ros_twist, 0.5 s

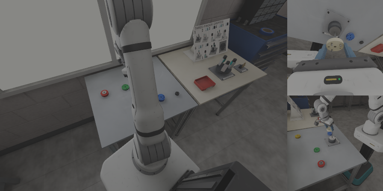R 413 -208 184, -42 -9 -90, 21 -98 0, 57. Camera -19 103 755, 46 -38 -80, -64 -77 0

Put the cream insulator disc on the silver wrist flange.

twist: {linear: {x: -0.069, y: -0.015, z: -0.026}, angular: {x: 0.00, y: 0.00, z: 0.00}}
gripper: {position: 0.045}
